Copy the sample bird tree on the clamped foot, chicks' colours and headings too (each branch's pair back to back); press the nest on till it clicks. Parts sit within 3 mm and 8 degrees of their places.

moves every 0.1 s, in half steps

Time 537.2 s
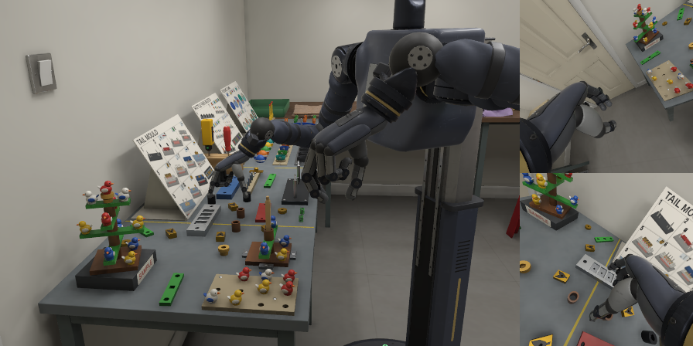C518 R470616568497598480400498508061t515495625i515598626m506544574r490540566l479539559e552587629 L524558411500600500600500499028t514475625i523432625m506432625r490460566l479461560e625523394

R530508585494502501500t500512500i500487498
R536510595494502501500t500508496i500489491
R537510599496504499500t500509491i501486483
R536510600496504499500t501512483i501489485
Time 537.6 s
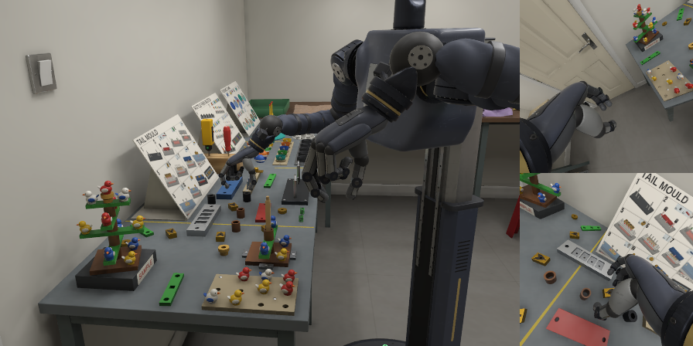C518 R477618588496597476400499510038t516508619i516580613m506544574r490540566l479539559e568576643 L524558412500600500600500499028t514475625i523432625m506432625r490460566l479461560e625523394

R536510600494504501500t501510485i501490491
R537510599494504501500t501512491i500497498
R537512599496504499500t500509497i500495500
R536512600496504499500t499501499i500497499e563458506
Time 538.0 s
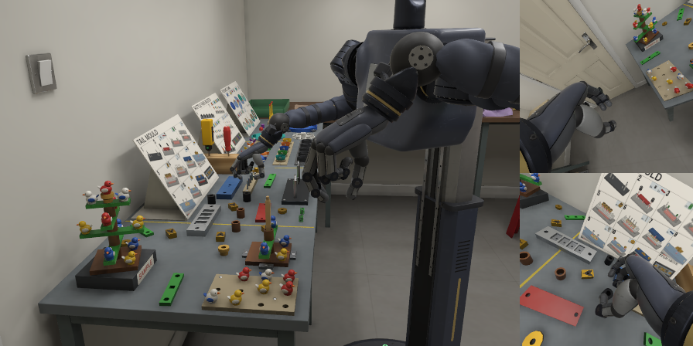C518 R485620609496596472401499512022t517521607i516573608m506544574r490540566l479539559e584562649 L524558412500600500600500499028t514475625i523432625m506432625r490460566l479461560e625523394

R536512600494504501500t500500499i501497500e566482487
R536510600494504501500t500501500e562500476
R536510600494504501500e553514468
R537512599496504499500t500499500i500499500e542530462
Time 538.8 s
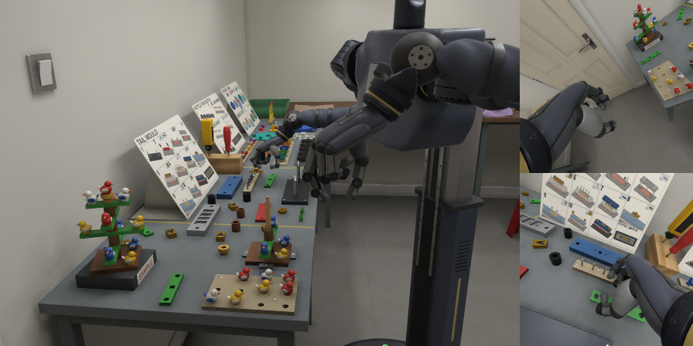C518 R500625652493593465402500518017t516524606i517568607m506544574r490540565l479539559e600570636 L524558412500600500600500499028t514475625i523432625m506432625r490460566l479461560e625523394

R530524582497502500500
R519526558t500499501
R511528530498500499500
R504520511
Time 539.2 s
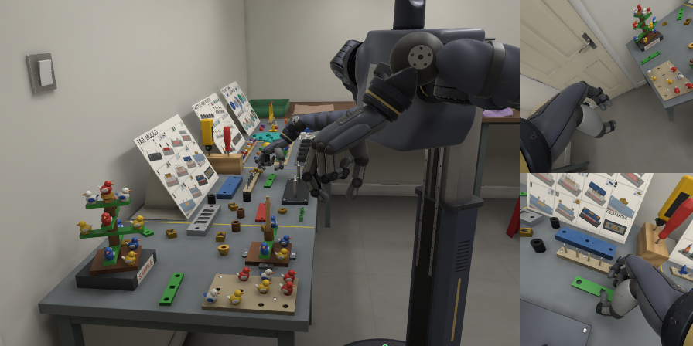C518 R504631663493592463402500519018t517523607i517570607m506544575r490540566l478539560e598572637 L524558412500600500600500499028t514475625i523432625m506432625r490460566l479461560e625523394

hold
hold
hold
R500522497
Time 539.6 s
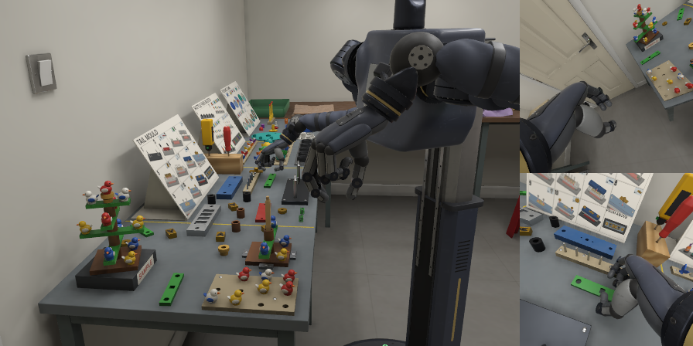C518 R504631663493593463402500519018t517523607i517570607m506544575r490540566l478539560e597572637 L524558412500600500600500499028t514475625i523432625m506432625r490460566l479461560e625523394

R498544496502502501500
R498548496
R500538500
R500528500
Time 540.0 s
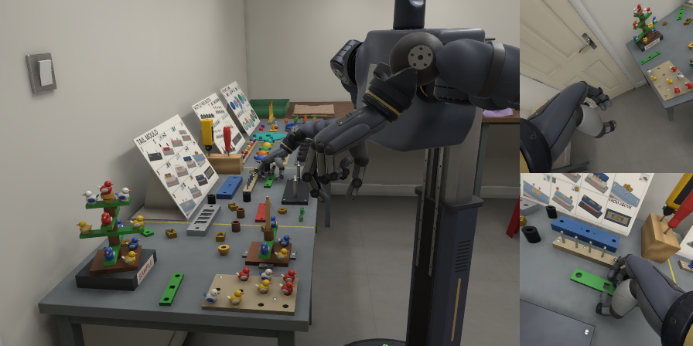C518 R504640662492593463402500520018t517523607i517570607m506544575r490540566l478539560e595577634 L524558412500600500600500499028t514475625i523432625m506432625r490460566l479461560e625523394

R501520498
hold
hold
R500506500
Rt500504501i500496501
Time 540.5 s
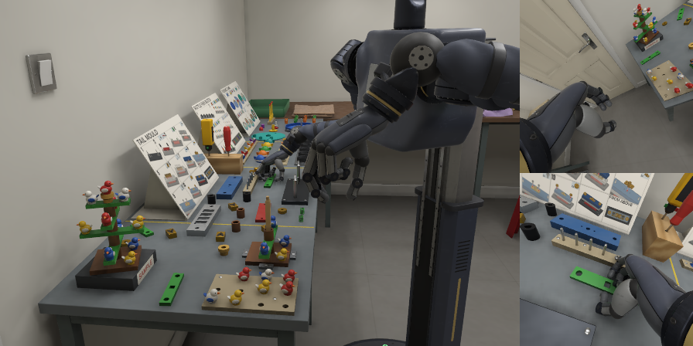C518 R504642662492593463402500520018t517524606i517570607m506544575r490540566l478539560e594577634 L524558411500600500600500499028t514475625i523432625m506432625r490460566l479461560e625523394

hold
Ri500495500
Rt500503500i501495500
Ri501495500
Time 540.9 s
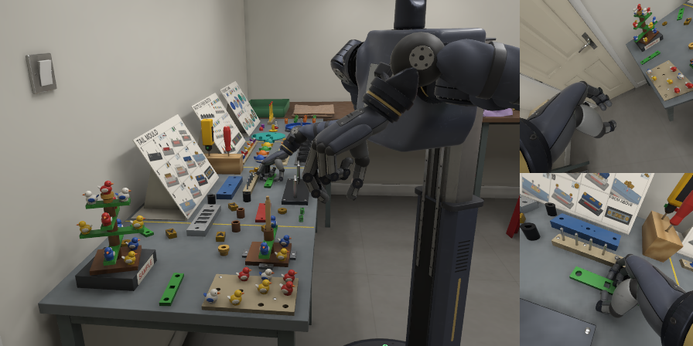C518 R504642662492593464402500520012t518527606i518565608m506544575r490540566l478539560e594577634 L524558411500600500600500499028t514475625i523432625m506432625r490460566l479461560e625523394

Rt499500499i500498499r500500499
Rt499504498i500496497m500500497r500500497l501500498
Rt500509497i501492496
Rt500509497i502491496m500500497r500500497l501500497
Rt500510497i502489496m500500497r500500497
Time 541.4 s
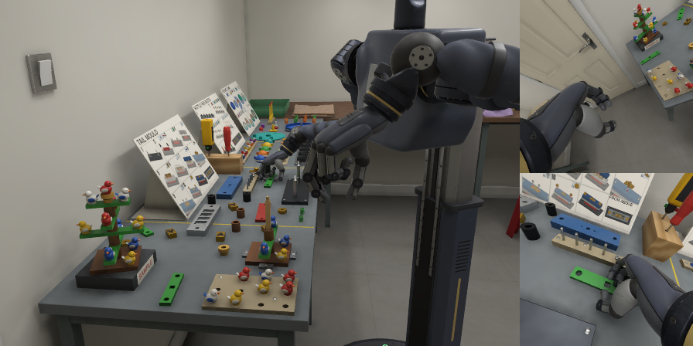C518 R504642662492593464402500520011t518528606i518565607m506544572r490540564l479539558e594577634 L524558411500600500600500499028t514475625i523432625m506432625r490460566l479461560e625523394

Rm500500497r500500497l500500497
Rm500500497r500500497
Rm500500497r500500497l500500498
R500498500m500500497r500500497l500501498
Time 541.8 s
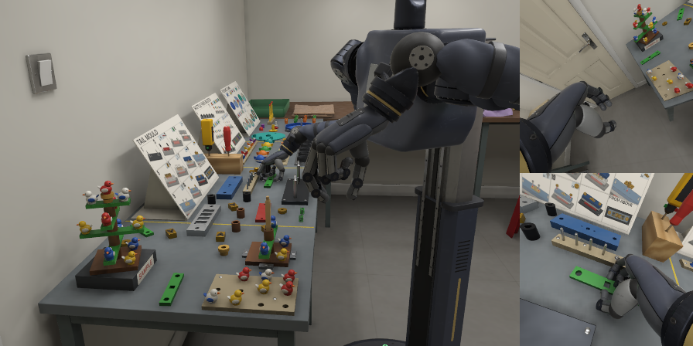C518 R504642662492593464402499520011t518528606i518565608m506544568r490540560l479540555e594577634 L524558411500600500600500499028t514475625i523432625m506432625r490460566l479461560e625523394

R498484499498498499500
R498458499500492500500t500508497i502490496m500500497r500501498l500501498
R498430496500486500500t500504498i501493497m500500497l500501498
R498412483500480500500t500503498i501494497
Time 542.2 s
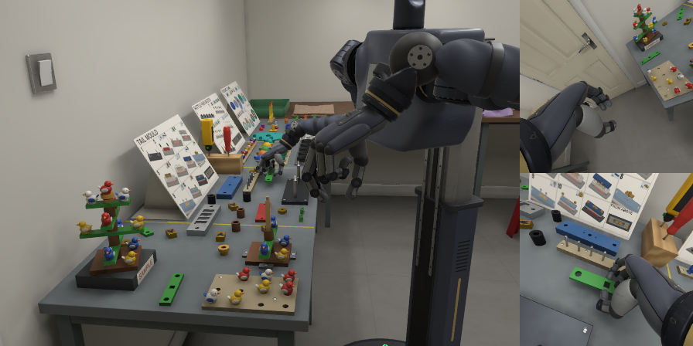C518 R504633662494593463401500515011t518528607i518565608m506544564r490541557l478541552e596574636 L524558412500600500600500499028t514475625i523432625m506432625r490460566l479461560e625523394

R498406462500476500500m500501498r499501499
R496414439500472500500t500505498i501493497l500501499
R494432420498470499500t500506497i501492496r499501499e506494499
R494450404498470499500t500507497i501491496r500502499e501508493
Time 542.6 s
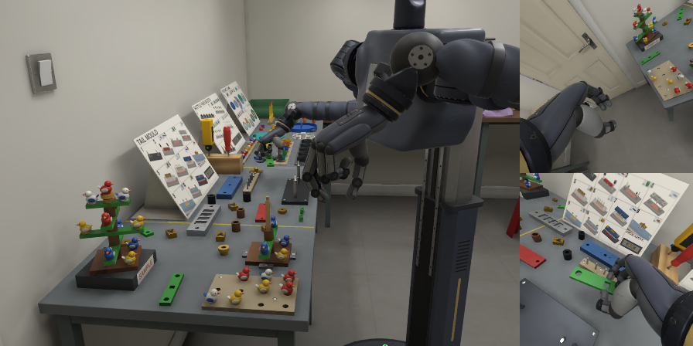C518 R503616650502593463400500495012t518528607i518565608m506545562r490542556l478542551e598568639 L524558412500600500600500499028t514475625i523432625m506432625r490460566l479461560e625523394

R493466396497470500500t500508496i502490495
R494476391497468500500t500509496i502489495
R494480391497468500500t500510496
R494482391500468500500
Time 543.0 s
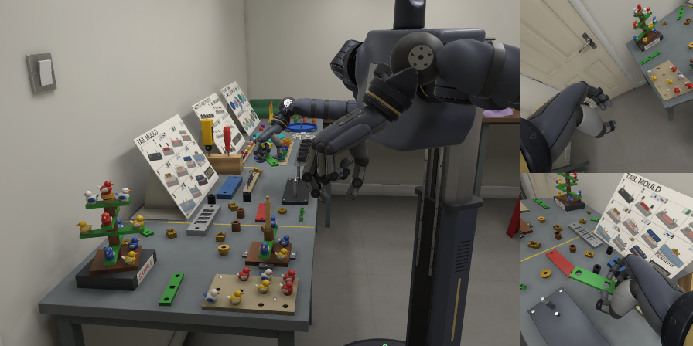C518 R503610627511593464404500472012t518528607i518565608m506545562r490543556l478542551e598569639 L524558412500600500600500499028t514475625i523432625m506432625r490460566l479461560e625523394

R493484390500466500500
R493484390497466500500
R494482391497466500500t500509496
R494482391498466499500
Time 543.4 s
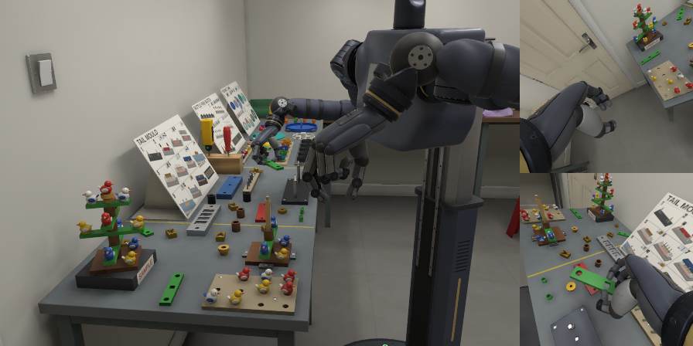C518 R502606603519593468414500449012t518528607i517565608m506545562r490543556l478542551e590569642 L524558412500600500600500499028t514475625i523432625m506432625r490460566l479461560e625523394

R494482388498466499500
R494482388497466500500t500510496
R493482390499466502500
R493482390499466502500
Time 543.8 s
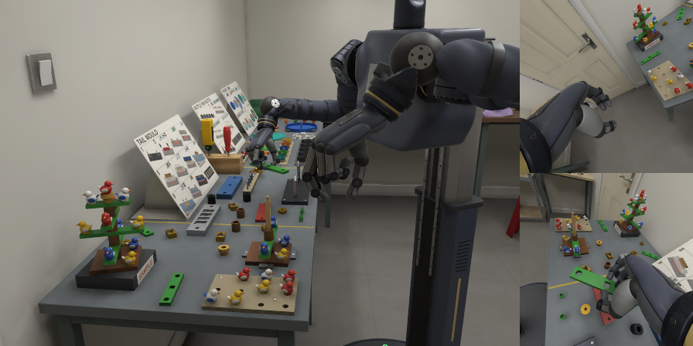C518 R501602579527593474430500428011t518528607i517565608m506545562r490543556l478542551e573569647 L524558412500600500600500499028t514475625i523432625m506432625r490460566l479461560e625523394

R493482387497468500500
R494482388497468500500
R493480390499468502500
R493480390500470500500e385540438
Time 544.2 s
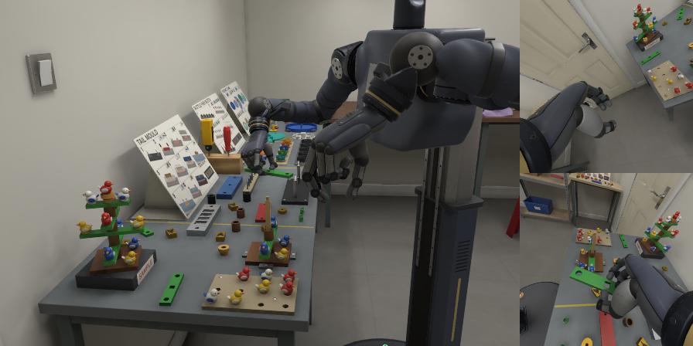C518 R501599556533592481450500413011t518528607i517565608m506545562r490543556l478542551e547570645 L524558412500600500600500499028t514475625i523432625m506432625r490460566l479461560e625523394

R493480387498472499500e396556413
R494482386497472500500e406554398
R494484386497472500500
R494488388499474502500
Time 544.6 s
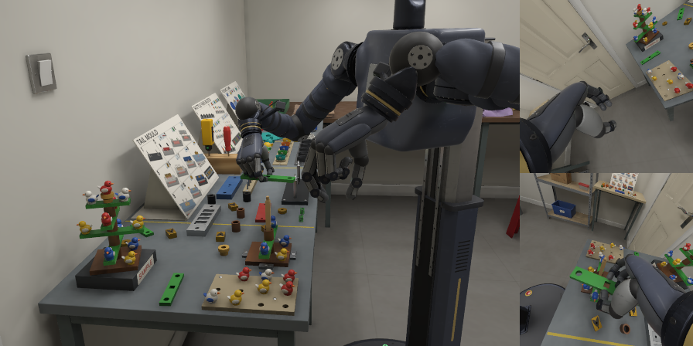C518 R500595535537592488467500406011t518528607i517565608m506545562r490543556l478542551e526581624 L524558412500600500600500499028t514475625i523432625m506432625r490460566l479461560e625523394

R495492394499476502500
R498502415499480502500
R500516448499488502500
R499518476500496500500
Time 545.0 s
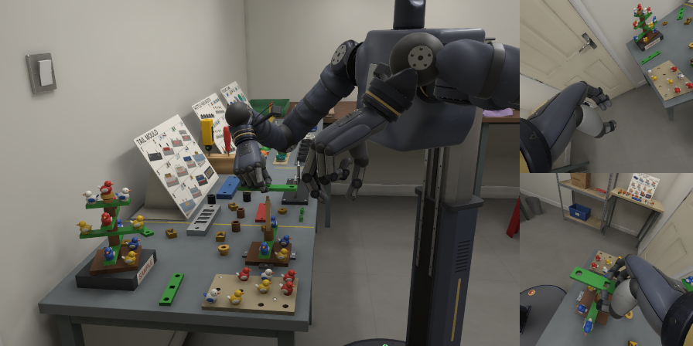C518 R499596514538592494484500401011t518528607i517565608m506545562r490543556l478542551e516584606 L524558411500600500600500499028t514475625i523432625m506432625r490460566l479461560e625523394

R501510493t500508496i502490495
R500502500497500500500t499504498i501493497
Rt500503498i501494497
hold
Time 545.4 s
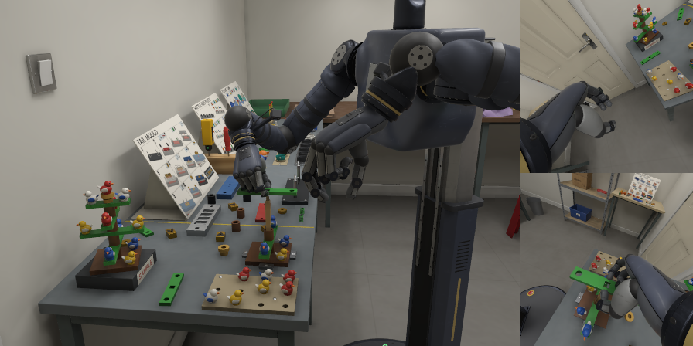C518 R499597513538592494485499401012t518528607i517565608m506545562r490543556l478542551e516585605 L524558412500600500600500499028t514475625i523432625m506432625r490460566l479461560e625523394

R500500500
R500502500
R500510500502500501500
R500522500
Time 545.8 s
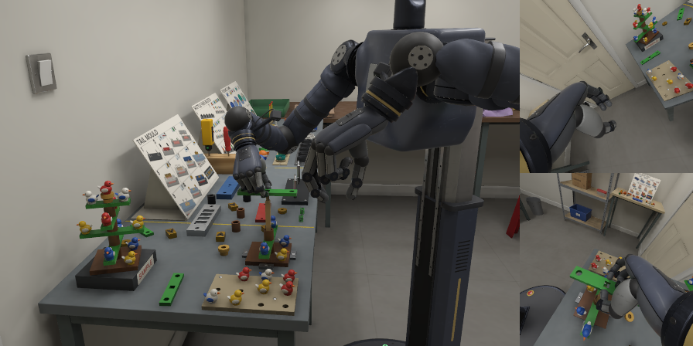C518 R499598513538592494485500401012t518528607i517565608m506545562r490543556l478542551e516585605 L524558412500600500600500499028t514475625i523432625m506432625r490460566l479461560e625523394

R500528500
R502526501
R502526501
R500532500
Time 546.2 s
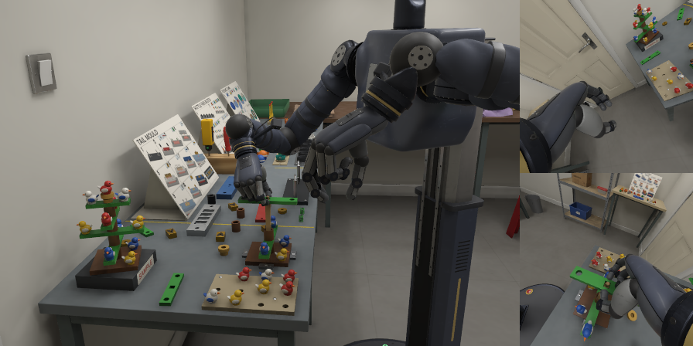C518 R499604513538592494485500401012t518528607i517565608m506545562r490543556l478542551e518586606 L524558411500600500600500499028t514475625i523432625m506432625r490460566l479461560e625523394

R500546500
R500562500
R500566500
R500556500
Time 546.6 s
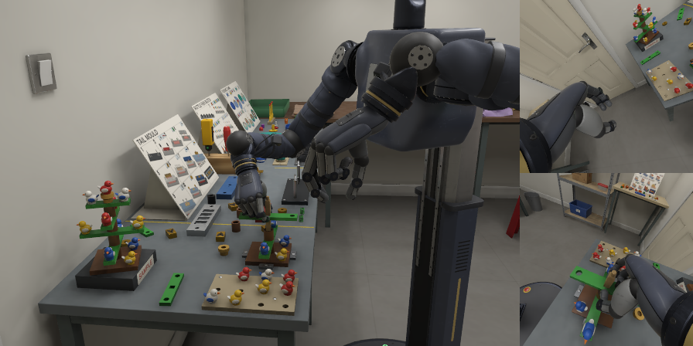C518 R499616513538592494485500401012t518528607i517565608m506545562r490543556l478542551e522589606 L524558412500600500600500499028t514475625i523432625m506432625r490460566l479461560e625523394

R500540500
R500526500
R500514500
R500506500
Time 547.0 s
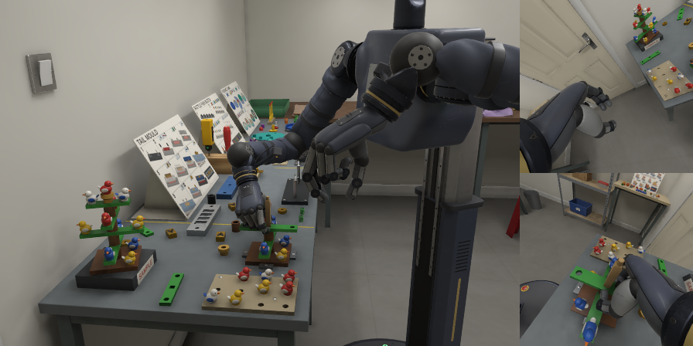C518 R499622513538592494485500401012t518528606i517565608m506545562r490543556l478542551e524590606 L524558412500600500600500499028t514475625i523432625m506432625r490460566l479461560e625523394

hold
Rt499505498i501493497
Ri501492497
Rt500503499i501496499
Rt501500500i500500501
Rt500498500i500502500
Rt499497500i499503500
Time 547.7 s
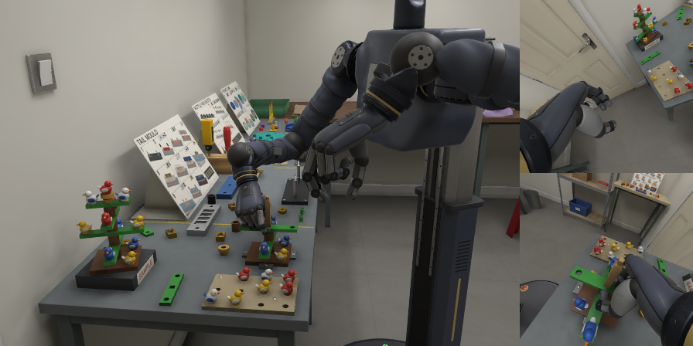C518 R499622513537593494485500401013t519527607i518566608m506545562r490543556l478542551e524590606 L524558412500600500600500499028t514475625i523432625m506432625r490460566l479461560e625523394

Rt499496500i499504499
Rt499496500
Rt500498500
Ri500501500
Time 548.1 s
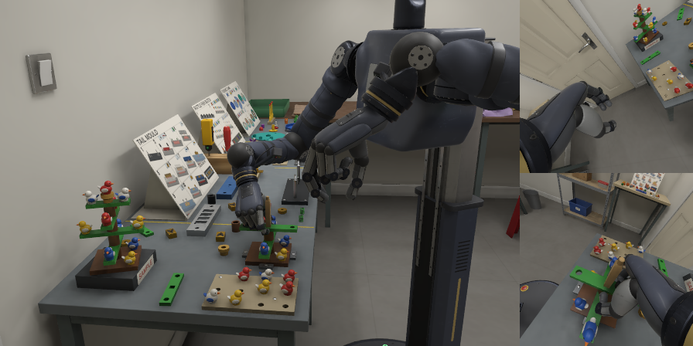C518 R499623513537593494485500401019t518523606i517570607m506545562r490543556l478542551e524590606 L524558412500600500600500499028t514475625i523432625m506432625r490460566l479461560e625523394

R500492500
R500476500
R493464502m500499503r500498502l500499502
R482458506t499500500m500499506r500499504l500499503
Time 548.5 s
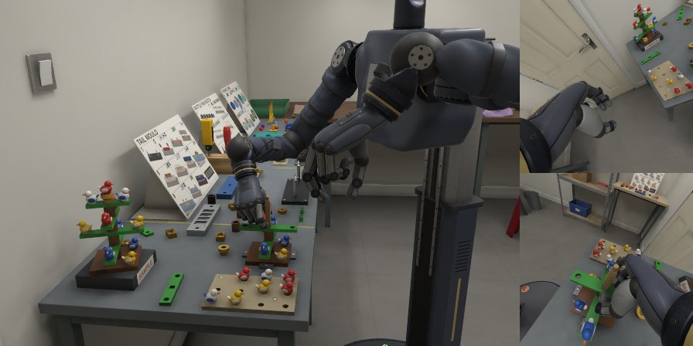C518 R498617513537593494485500401019t518523606i517570608m506544564r490542557l478542552e523589606 L524558411500600500600500499028t514475625i523432625m506432625r490460566l479461560e625523394

R460460514500498500500m500500507r500498507l500498503
R434466523502496501500m500500506l501498505
R433472540502496501500m500500506r500500504
R455472564500496503500r500500502l500500503e491480529
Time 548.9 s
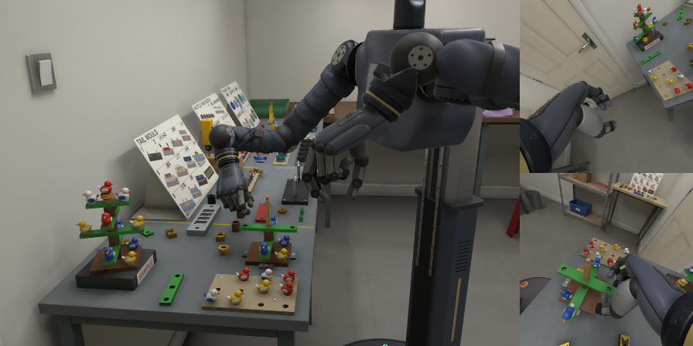C518 R486610520537593495487500401019t517523606i517570608m506544572r490541563l478539557e516584606 L524558411500600500600500499028t514475625i523432625m506432625r490460566l479461560e625523394

R488474576500496503500r500500502l500500502e512484551
R522478576500496503500m500500501
R537484562r500500502
R531490544502498501500r500499501l501500501
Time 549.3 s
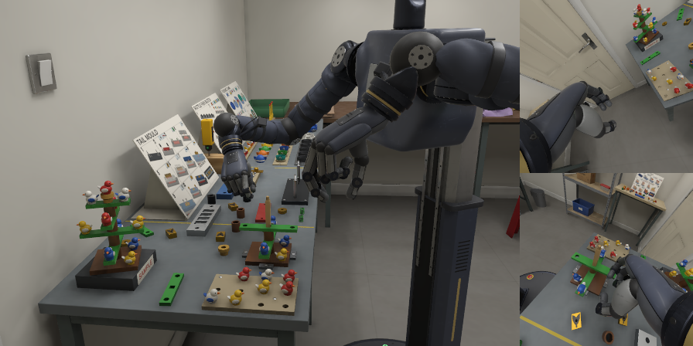C518 R490606535535594496489500401019t517523606i517570608m506544574r490541565l478539558e521581619 L524557412500600500600500499028t514475625i523432625m506432625r490460566l479461560e625523394

R518494525
hold
R502500501
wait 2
Rt500500501i500502502m500500501
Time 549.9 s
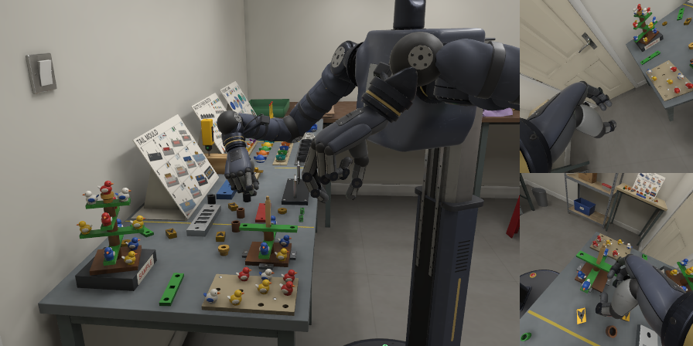C518 R491605537535594497489501401019t517523606i517570608m506544574r490540566l479539559e522580622 L524558412500600500600500499028t514475625i523432625m506432625r490460566l479461560e625523394

Rt501495509i500509511m499501512
Rt502482516i501522517m498514535
Rt499472515i505529513m499537546
Rt500472508i505524505m501557537
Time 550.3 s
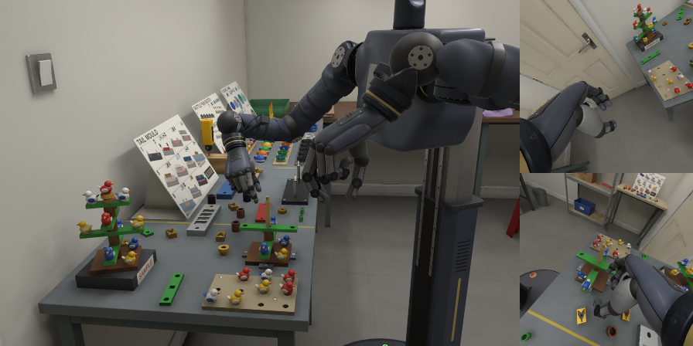C518 R491605537535594497489501401053t518506622i518593625m505556609r490540566l479539559e522580622 L524558412500600500600500499028t514475625i523432625m506432625r490460566l479461560e625523394

Rt498482501i506512500m502542517
Rt498492499i503504499m501526502
Rt498497499m500512499
hold
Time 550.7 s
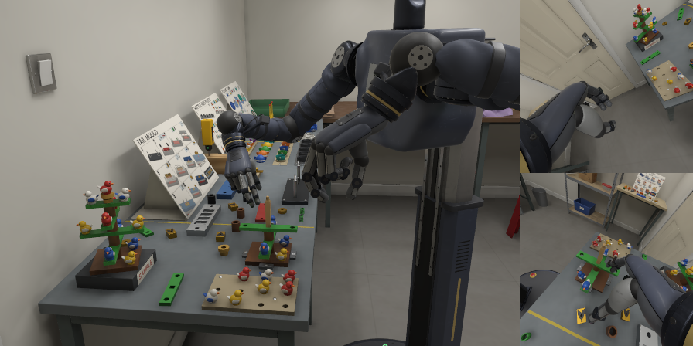C518 R491605537535594497489501401096t516488623i523605624m506603625r490540566l479539559e522580622 L524558412500600500600500499028t514475625i523432625m506432625r490460566l479461560e625523394

R499502504499498502500t499512501i500489501m500490500
R497504513499496502500t500516501i500484501m500488500
R494506523500494503500t500515501i500485501m500489500
R492508532502492507500t500512500i500487500m500488500
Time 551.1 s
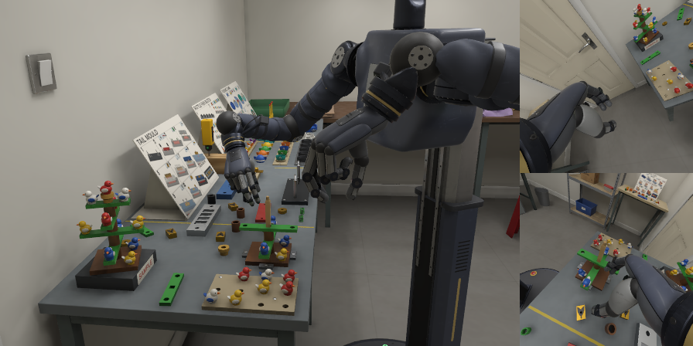C518 R491606539534594497492500400074t515503624i523590625m506594625r490540566l479539559e523579624 L524558411500600500600500499028t514475625i523432625m506432625r490460566l479461560e625523394

R489512541499490510500t500513500i500487500m500488500
R486514548500486513500t500513500i500488500m500488500
R485514552500484513500t500511500i500494500m500488500
R485516552501482511500t500503500i500495500m500495500
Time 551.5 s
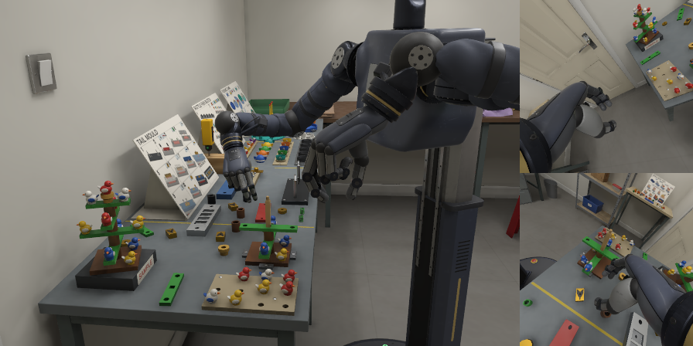C518 R488609548526596500500500400048t515516624i523577625m506581626r490540566l479539559e525576629 L524558412500600500600500499028t514475625i523432625m506432625r490460566l479461560e625523394

R486516551500482513500t500502500i500496500m500495500
R486516548500484513500t500499500i500499500m500499500
R487516549500484513500t500505499i500498500m500496499r500500499
R487516549497482513500t500502500i500499500m500498500r500500501
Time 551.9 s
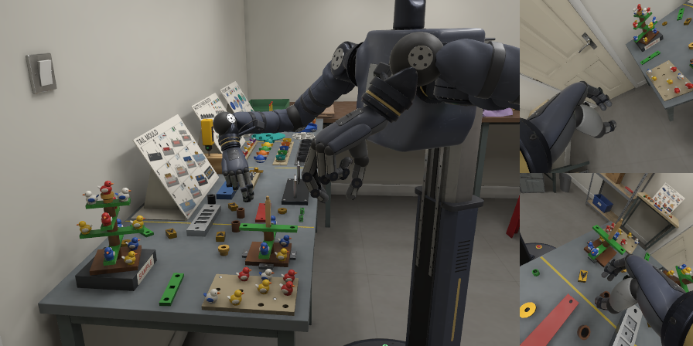C518 R484613560516599502514500401040t515519624i523574625m506574625r490540566l479539559e528572634 L524558412500600500600500499028t514475625i523432625m506432625r490460566l479461560e625523394

R486518551497482513500t500506499i500496499m500497499r500500499
R486520551498482512500t500499500i501500500m501500500r500500501
R486520551498484512500t500499500i500501500
R485522550497484513500
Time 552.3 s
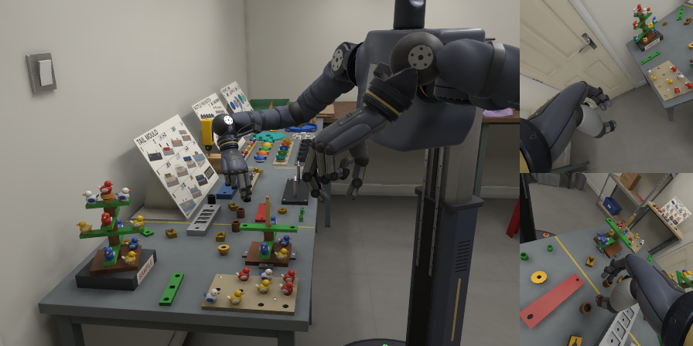C518 R481617571506600502527500404036t515521624i524572625m507573625r490540566l479539559e530569639 L524558412500600500600500499028t514475625i523432625m506432625r490460566l479461560e625523394

R488524545497486510500
R489524535498490509500
R494524523499494504500
R497520510
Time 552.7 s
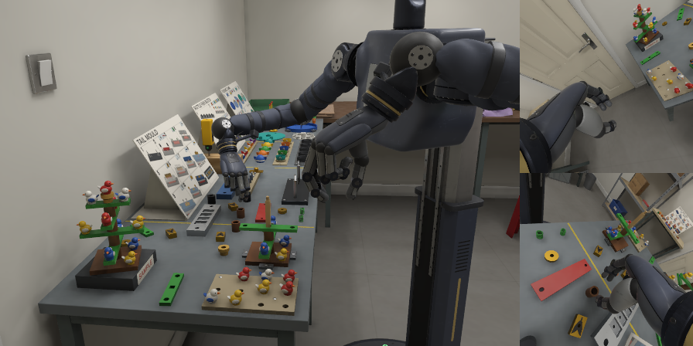C518 R478622579500600500535500406037t515521624i523573625m507573625r490540566l479539559e533568641 L524558412500600500600500499028t514475625i523432625m506432625r490460566l479461560e625523394

R502514501
R500506500
hold
hold
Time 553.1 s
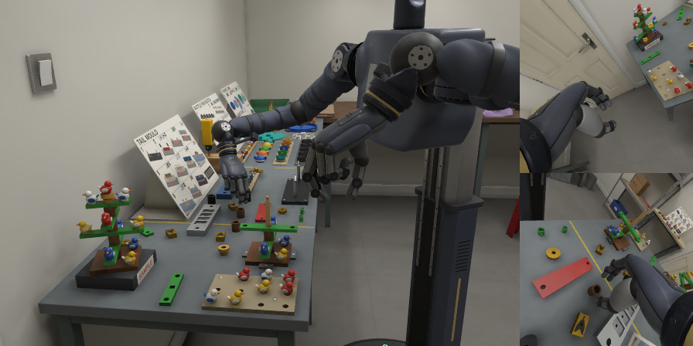C518 R478624579500600500535500406037t515521624i523573625m507573625r490540566l479539559e533569640 L524558412500600500600500499028t514475625i523432625m506432625r490460566l479461560e625523394

hold
R500522497
R501542496
R501546496
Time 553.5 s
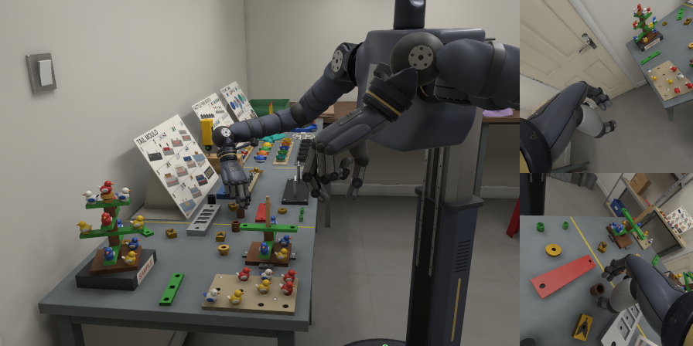C518 R478628579500600500535500406037t515521624i523573625m507573625r490540566l479539559e533571639 L524558412500600500600500499028t514475625i523432625m506432625r490460566l479461560e625523394

R500538500
R500528500
R500518500
R500510500
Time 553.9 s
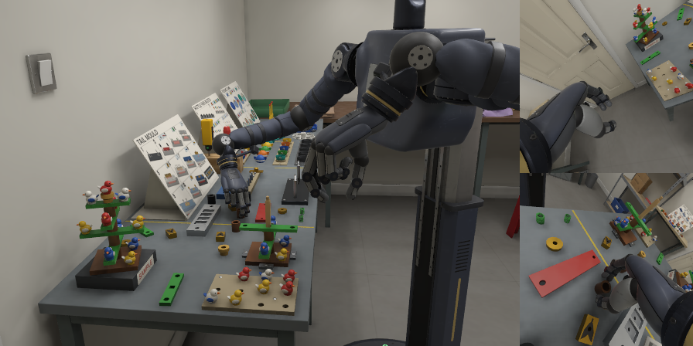C518 R478635578500600500535500406037t515521624i523573625m507573625r490540566l479539559e533573637 L524558412500600500600500499028t514475625i523432625m506432625r490460566l479461560e625523394

hold
hold
Rt500503500i500497500m499496500
Rt500504500i500496500
Rt500504500i500496500m500495500
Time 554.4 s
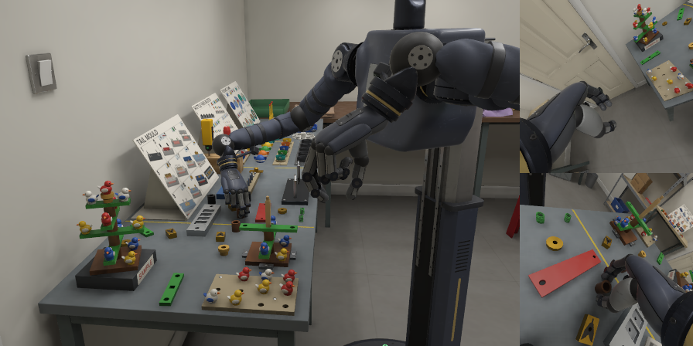C518 R478635578500600500535500406031t515524624i523570625m506570625r490540566l479539559e533574637 L524558412500600500600500499028t514475625i523432625m506432625r490460566l479461560e625523394

Rt500503500i500496500m500496500
Rt500503500i500496500m500496500
Rt500503500i500496500m500495500
Rt500503500i500496500m500496500
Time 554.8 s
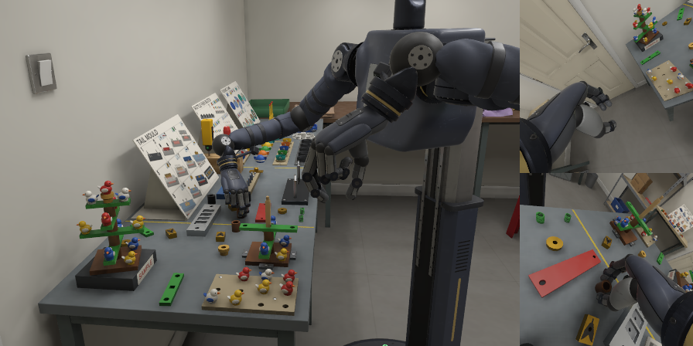C518 R478635578500600500535500406023t516527624i523565625m506564625r490540566l479539559e533574637 L524558412500600500600500499028t514475625i523432625m506432625r490460566l479461560e625523394

Rt499504500i500496500m500495500
Rt499499500i500496500m500501500
Rt499500500i500499500m500499500
Rt500505499i500499500m500498499r500500499
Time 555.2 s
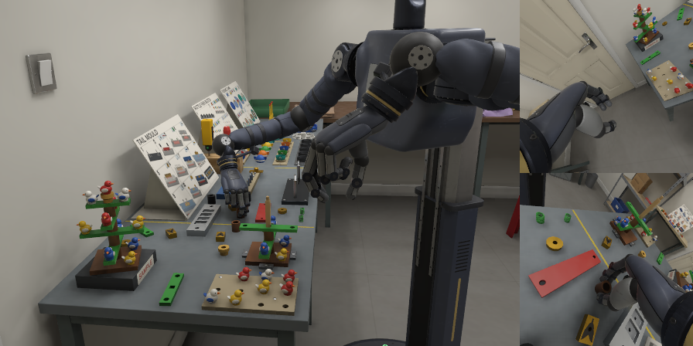C518 R478635578500600500535500406022t515526624i524563626m506563625r490540566l479539559e533574637 L524558412500600500600500499028t514475625i523432625m506432625r490460566l479461560e625523394

Rt501511498i500498499m500495499r500500497l500500498
Rt501508498i500498499m500497499
Ri499497499m500496499r500500497l501500497
Rt501507498m500496498r500500497
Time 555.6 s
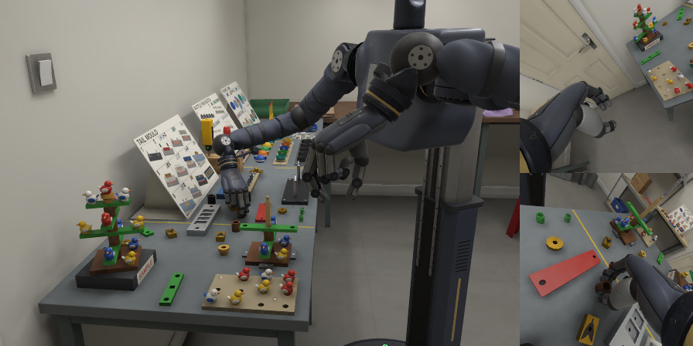C518 R478635578500600500535500406019t515529624i524563625m506563626r490540563l479539557e533574637 L524558412500600500600500499028t514475625i523432625m506432625r490460566l479461560e625523394

Ri499496499r500500497l501501498
Rr500500497l500500498
R500498500r500500497l500500498
R501486498l500500498
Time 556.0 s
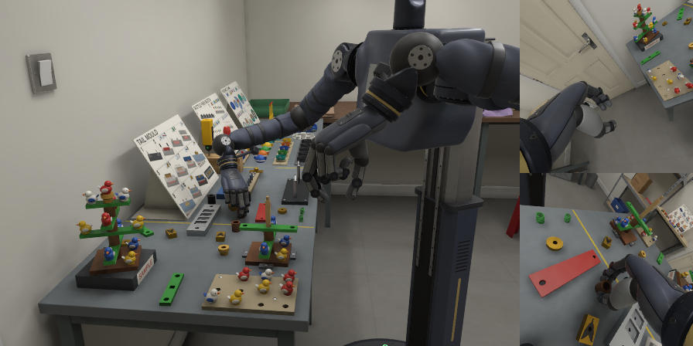C518 R478635578500600500535500406019t516528624i523563625m506563625r490540560l479540554e533574637 L524558412500600500600500499028t514475625i523432625m506432625r490460566l479461560e625523394

R502470494500502500500r500501497l500501498
R508454475500506500500
R514444455500512500500
R521440434499516502500r499501499l500501499
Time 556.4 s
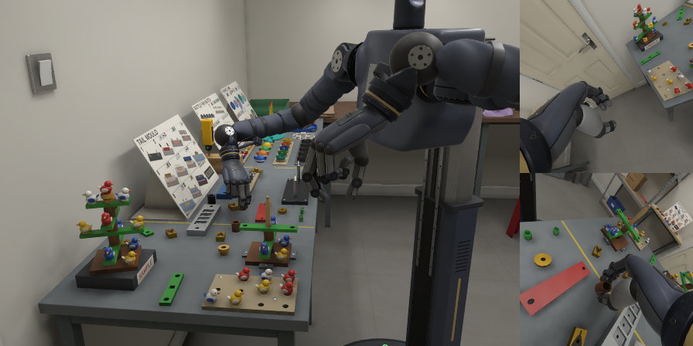C518 R480624572500600500529500404019t516528624i523563625m506563625r490541557l479541552e533572638 L524558412500600500600500499028t514475625i523432625m506432625r490460566l479461560e625523394

R525438420499518502500
R528438414498520499500
R529440412498522499500r500502499
R529442412497522500500
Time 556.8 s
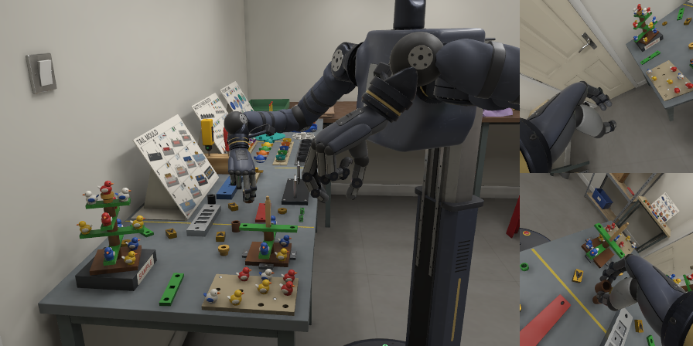C518 R486611553500600499514499401019t516528624i523563625m506563625r490542556l478542552e531573636 L524558412500600500600500499028t514475625i523432625m506432625r490460566l479461560e625523394

R529442412497522500500
R528442414500522500500
R528440414499522502500e468532439
R527442411497522500500
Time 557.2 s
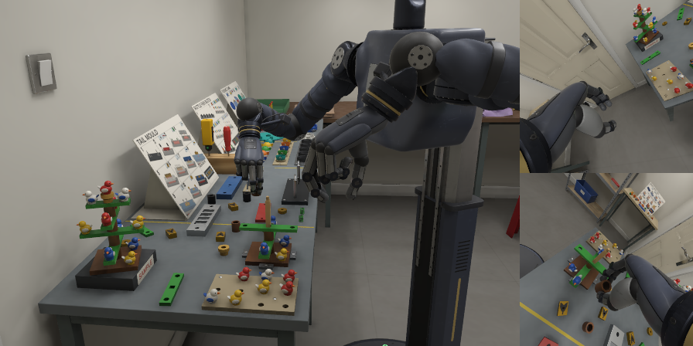C518 R492599534499600498498498400019t516528624i523563625m506563625r490543556l478542551e525579626 L524558412500600500600500499028t514475625i523432625m506432625r490460566l479461560e625523394

R529444409497520500500
R529450412498518499500
R527458421498516499500
R519482443500510500500
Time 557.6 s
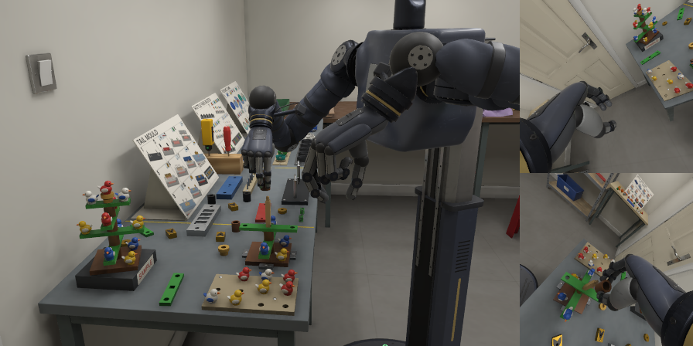C518 R498589516499600498486498401019t516529624i523563625m506563625r490543556l478542551e516584608 L524558411500600500600500499028t514475625i523432625m506432625r490460566l479461560e625523394

R511502465499506502500
R504508485
R503504497
hold
